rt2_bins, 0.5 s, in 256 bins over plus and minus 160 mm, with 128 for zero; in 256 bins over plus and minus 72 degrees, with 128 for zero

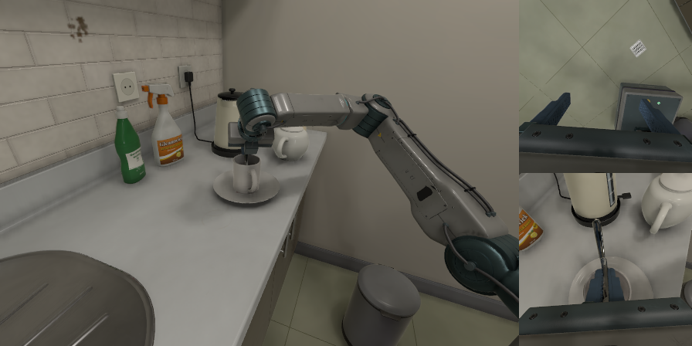R 384 -717 995, -17 -67 -72, -96 27 -2, 7. L 450 377 797, 0 0 -100, 0 -100 0, 110. Camera 618 -109 1274, -36 -80 -48, -92 39 5

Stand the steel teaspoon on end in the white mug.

0 128 128 127 128 128 128 255 128 128 128 128 128 128 0
